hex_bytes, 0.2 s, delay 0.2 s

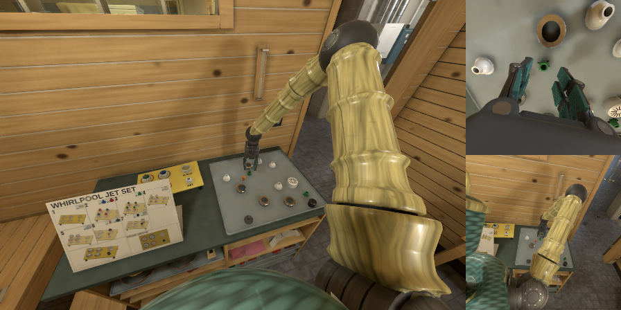R 106 665 689, -1 100 0, 100 1 -6, 48. Base. Head -22 40. Camera 754, 0 64 77, 100 0 0

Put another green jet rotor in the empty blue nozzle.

8037F98D880080080091E800800800800800
